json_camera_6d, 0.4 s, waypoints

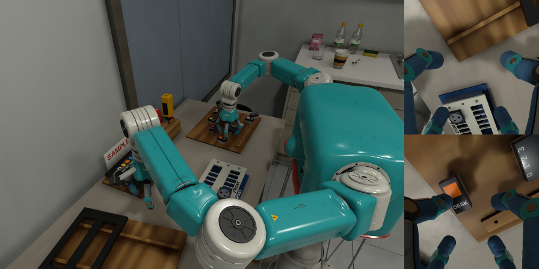R 119 -13 1174, 1 81 59, 96 15 -22, 54, tips 0 -34 123, 34 0 124, 0 34 124, -34 0 123. L -130 150 664, 1 81 59, -100 3 -3, 76, tips 0 45 123, 44 0 123, 0 -45 123, -44 0 123. Base. Camera 757, 0 -81 -59
{"right": {"position": [0.119, -0.013, 1.174], "rotation": [0.264, -0.569, 0.778, 0.964, 0.152, -0.217], "gripper": 0.054, "thumb": [0.000, -0.034, 0.123], "index": [0.034, 0.000, 0.124], "middle": [0.000, 0.034, 0.124], "ring": [-0.034, 0.000, 0.123]}, "left": {"position": [-0.130, 0.150, 0.664], "rotation": [0.046, 0.589, -0.806, -0.999, 0.034, -0.033], "gripper": 0.076, "thumb": [0.000, 0.045, 0.123], "index": [0.044, 0.000, 0.123], "middle": [0.000, -0.045, 0.123], "ring": [-0.044, 0.000, 0.123]}, "base": [0.000, 0.000, 0.000]}

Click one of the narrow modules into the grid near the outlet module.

{"right": {"position": [0.137, -0.095, 1.309], "rotation": [0.194, -0.572, 0.797, 0.981, 0.114, -0.157], "gripper": 0.054, "thumb": [0.000, -0.034, 0.123], "index": [0.034, 0.000, 0.124], "middle": [0.000, 0.034, 0.124], "ring": [-0.034, 0.000, 0.124]}, "left": {"position": [-0.130, 0.150, 0.664], "rotation": [0.046, 0.589, -0.807, -0.999, 0.033, -0.033], "gripper": 0.076, "thumb": [0.000, 0.044, 0.123], "index": [0.044, 0.000, 0.123], "middle": [0.000, -0.045, 0.123], "ring": [-0.045, 0.000, 0.123]}, "base": [0.000, 0.000, 0.000]}
